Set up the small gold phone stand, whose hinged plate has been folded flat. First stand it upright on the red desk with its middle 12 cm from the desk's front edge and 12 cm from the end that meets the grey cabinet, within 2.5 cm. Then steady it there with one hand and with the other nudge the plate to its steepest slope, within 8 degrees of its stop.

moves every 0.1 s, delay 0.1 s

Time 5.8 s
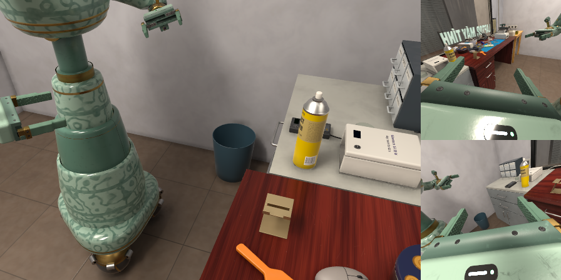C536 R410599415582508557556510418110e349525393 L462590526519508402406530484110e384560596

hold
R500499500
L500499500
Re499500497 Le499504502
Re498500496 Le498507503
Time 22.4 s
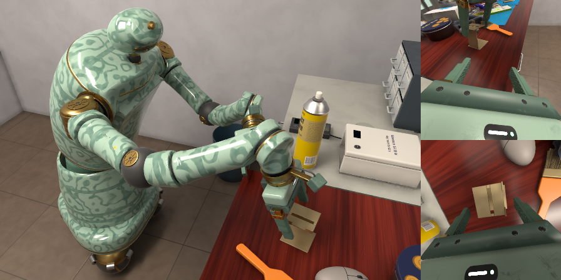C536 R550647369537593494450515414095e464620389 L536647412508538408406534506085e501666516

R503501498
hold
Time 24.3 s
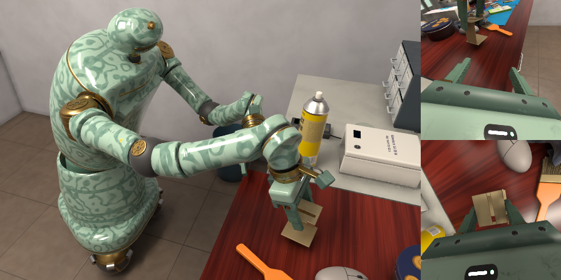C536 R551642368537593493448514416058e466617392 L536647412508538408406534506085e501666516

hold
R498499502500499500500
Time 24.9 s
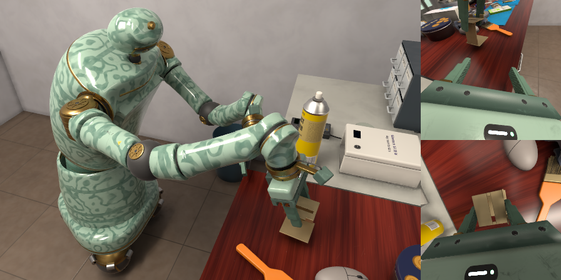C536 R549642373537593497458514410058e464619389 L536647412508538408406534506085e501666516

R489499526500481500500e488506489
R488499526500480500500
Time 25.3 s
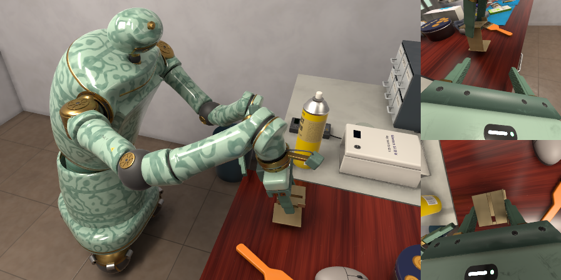C536 R545642383537593507484513402058e460622385 L536647412508538408406534506085e501666516

R488499526500481500500
R489501522500484500500
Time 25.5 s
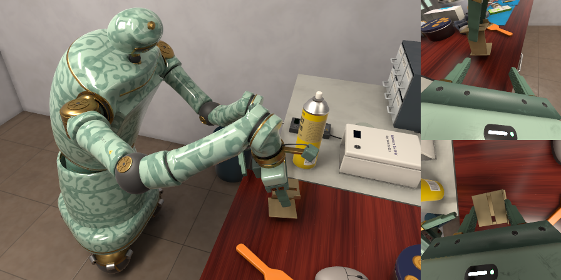C536 R543642388536593512497514401058e458623384 L536647412508538408406534506085e501666516

R491503518500487500500
R495508511501491500500
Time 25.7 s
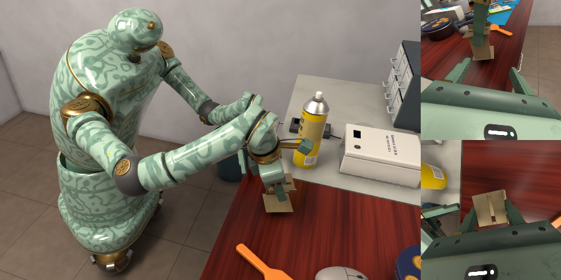C536 R541643392535593515507514401058e457624383 L536647412508538408406534506085e501666516

R497511506
R499510502500499500500
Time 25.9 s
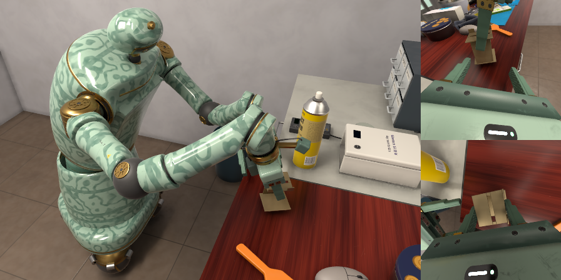C536 R541646394534593517511514402058e457626383 L536647412508538408406534506085e501666516

R499506500500500500519
hold
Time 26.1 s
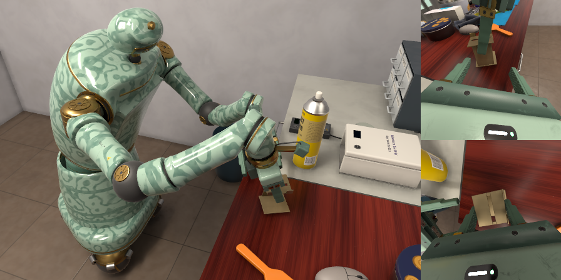C536 R541647394534593517511514402065e457627383 L536647412508538408406534506085e501666516

hold
hold
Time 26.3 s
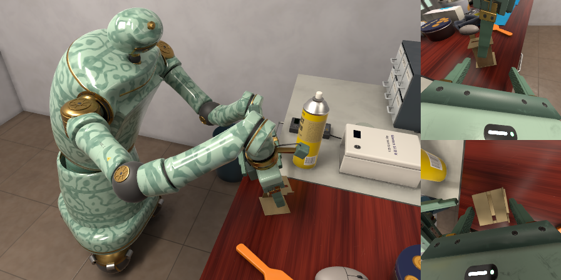C536 R541647394534593517511514402077e457627383 L536647412508538408406534506085e501666516

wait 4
R500499501
hold
R499498501
R499498501
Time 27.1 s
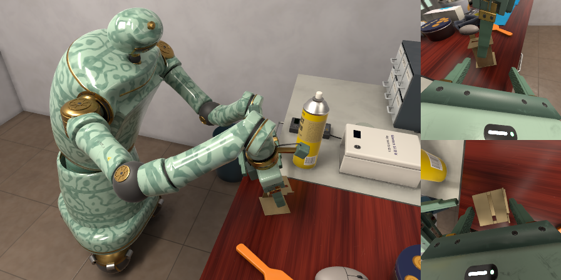C536 R541647394534593517511514402077e457627383 L536647412508538408406534506085e501666516

hold
hold
R499496500 L500500499500499501500
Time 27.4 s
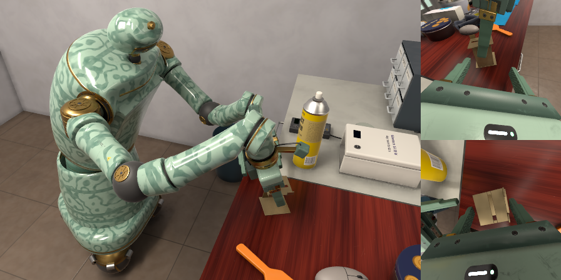C536 R541647394534593517511514402077e457627383 L536647412508538408406534506085e501666516

R499492500 L501500498500498503500
R499484499 L504501494499496507500
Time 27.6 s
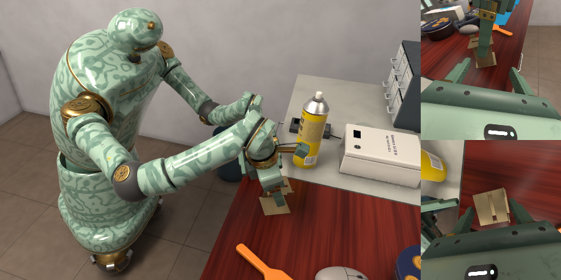C536 R541646394534593517511514402077e457626383 L536647412509538408406533505085e501665515

R500478498 L506502490499494511500
R500479495499500500500 L507504486498493514500e500491493
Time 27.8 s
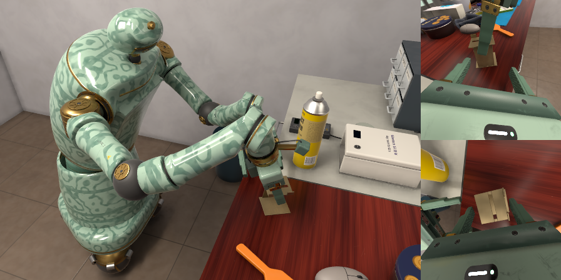C536 R541643393534593517511514402077e458624384 L537648410509538408404528502085e500664514

R501486492 L507505485498492516500e503489495
R502493486 L508505485498492515500e500489492
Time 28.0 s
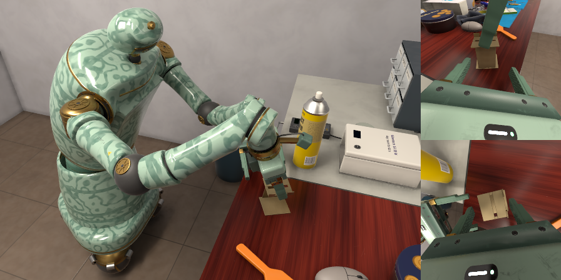C536 R541639392533593517511514402077e459621384 L539649407510538408402517496085e501662512

R503497482500499500500 L508505484498493513500e493490485
R502499484 L505505482499495508500e494488485
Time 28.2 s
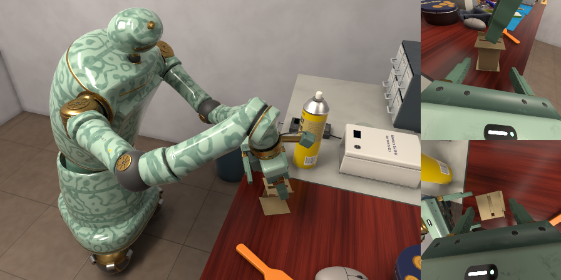C536 R542638389533593517511514402077e460620385 L541650404511538408401506490085e500660510

R501499489 L503507481500498504500e500485490
R500499495499500500500 L502506485500499501500e503486494
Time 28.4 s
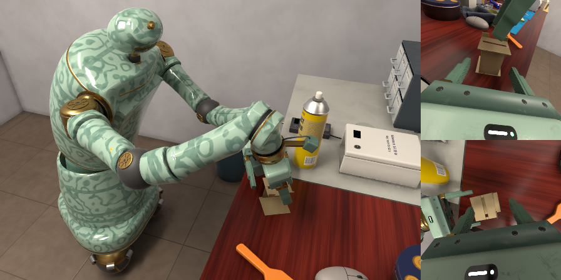C536 R542638386533593517512514402077e460620386 L542652400512538408401501487085e500656507

L501503491e503490497
hold
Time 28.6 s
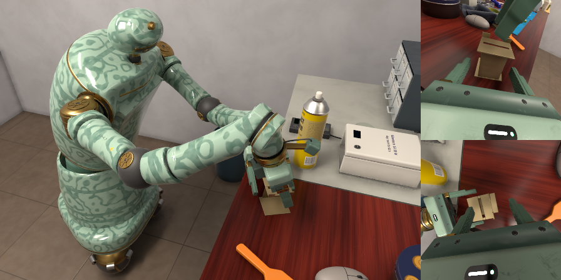C536 R542638385533593517512514402077e460620386 L542653397512538408401500487085e500654506

hold
R500499500
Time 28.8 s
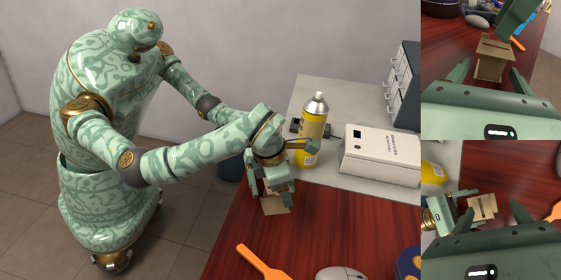C536 R542638385533593517512513402077e460620386 L542653397512538408401500487085e500654507

R500499500500500500460 L500499500500500500460
R499499501500500500460 L500499500500500500460
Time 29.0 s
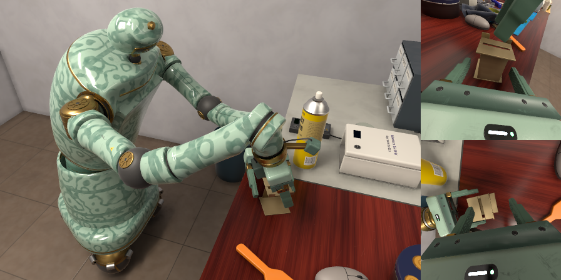C536 R542638385533593517512513402075e461620386 L542653397512538408401501487085e500654506

R499499501500500500460 L499499500500500500461
R499499500500500500464
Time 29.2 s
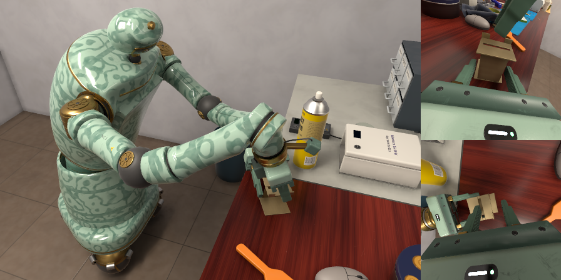C536 R542638385533593517512513402023e460620386 L543653396512538408401500487049e500654506

hold
hold
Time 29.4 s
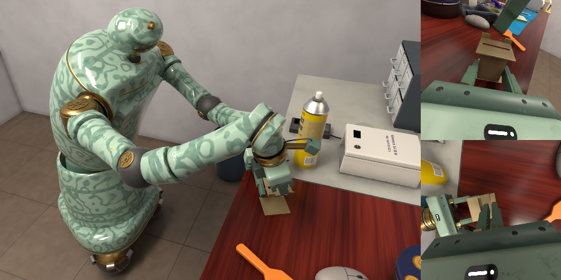C536 R542638385533593517512513402000e461620386 L542653396512538408401500487049e500654506

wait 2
R500500501
R500502501500500499500
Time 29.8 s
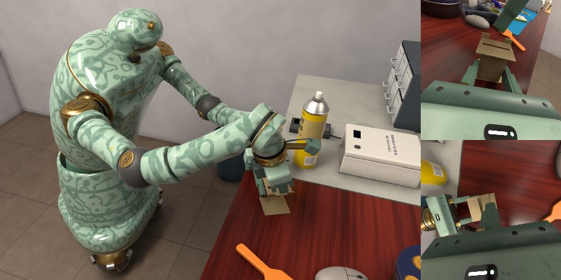C536 R542638385533593517512513402000e461620386 L542653396512538408401500487049e500654506

R499506501
R499510501
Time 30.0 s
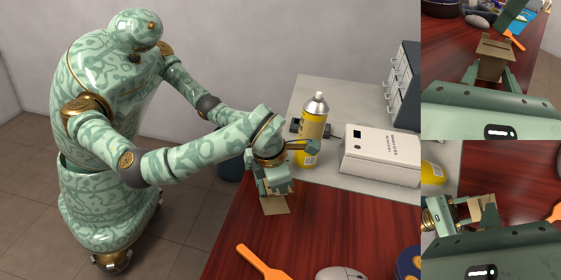C536 R542639385533593517512513402000e460621385 L542653396512538408401500487049e500654506

R499512501
R499513502
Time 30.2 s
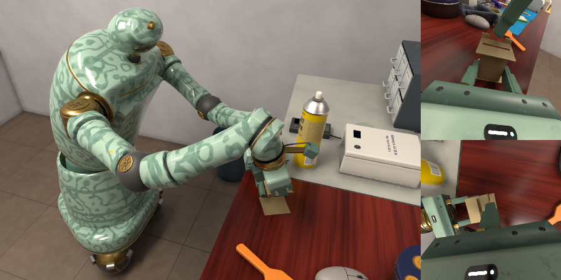C536 R542642385533593517512513402000e459623385 L542653396512538408401500487049e500654506

R499513503
R499513505
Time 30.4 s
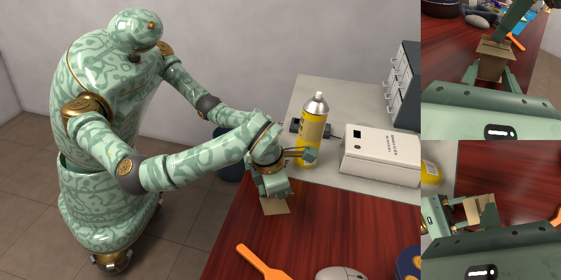C536 R542645385534593517512513402000e459625384 L542653397512538408401500487049e500654506

R499512507
R498510508
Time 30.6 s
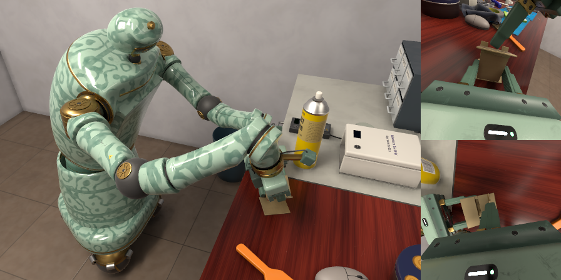C536 R542647387534593516512513402000e458627384 L542653397512538408401500487049e500654506

R498506507
R499503505
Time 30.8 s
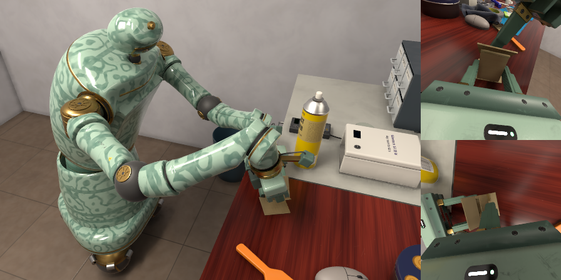C536 R542649388534593517512513402000e458628383 L542653397512538408401500487049e500654507

hold
hold
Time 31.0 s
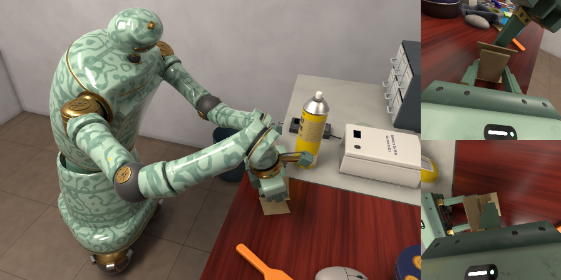C536 R542650389534593517512513402000e457628383 L542653397512538408401500487049e500654506

hold
hold
R499496498
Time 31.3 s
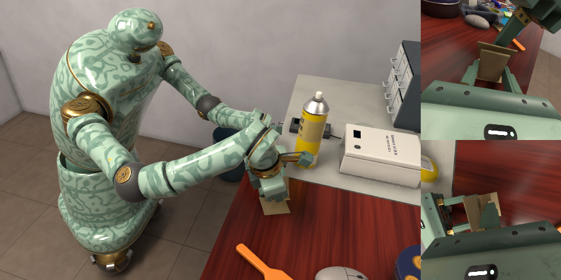C536 R542650389533593517512513402000e458628383 L542653397512538408401500487049e500654507

R498491496 L500499500500500500540
R497485493 L500499500500500500540
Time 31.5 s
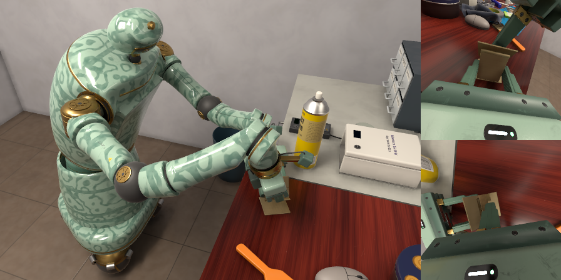C536 R542648388533593517512513402000e458627383 L543653397512538408401500487060e500654506

R494481492 L499499500500500500540
R487479492 L499499501500500500521
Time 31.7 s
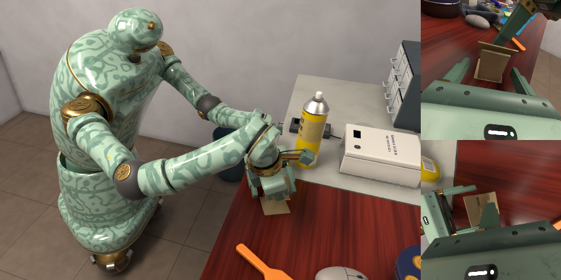C536 R541645386533593517512514402000e458625383 L543653396512538408401500487100e500654506

R479478493500500500540 L499499501
R473477494500500500540
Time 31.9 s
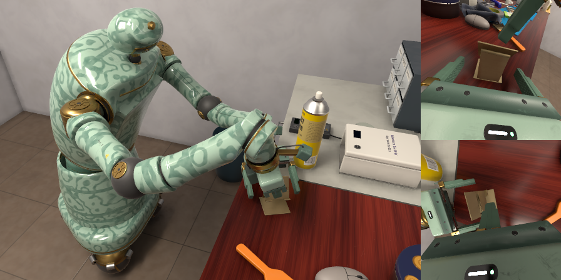C536 R537640385534593517512513402005e455623381 L543653397512538408401500487110e500654506

R470476494500500500540 L499498501500500499500
R469475494500500500540 L497496507500501496500
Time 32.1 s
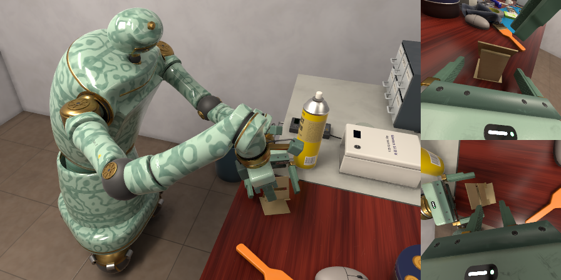C536 R531636383534593517512513402045e450622378 L542653397512538408401501487110e500654507

R470475495500500500540 L495494514501503492500
R476479496501500501536 L492491521501505488500
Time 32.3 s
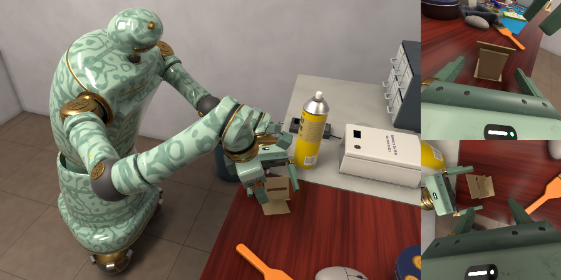C536 R525631382534593516512513402085e446619376 L542652399513538408401506489110e501657509

R482485497 L490489525502506486500
R490492499 L487489523502506486500
